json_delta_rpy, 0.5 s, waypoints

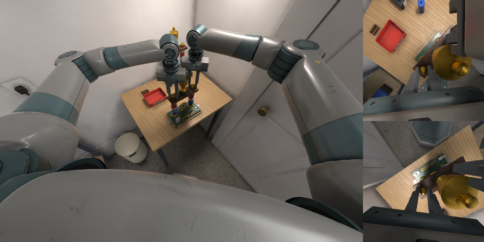R 665 41 220, 0 0 -100, -8 100 0, 26. L 570 137 220, 0 0 -100, 8 -100 0, 26. Base. Camera 123 12 728, 50 9 -86, 17 -99 0

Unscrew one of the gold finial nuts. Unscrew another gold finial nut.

{"right": {"position": {"x": -0.3, "y": 0.6, "z": 0.4}, "rotation": {"roll": -0.1, "pitch": 0.0, "yaw": -45.4}, "grip": 0.32}, "left": {"position": {"x": 0.0, "y": 0.1, "z": -0.3}, "rotation": {"roll": -0.2, "pitch": 0.0, "yaw": -45.5}, "grip": 0.32}, "base": {"forward": 0.1, "left": -0.1, "turn_left": 0.0}}
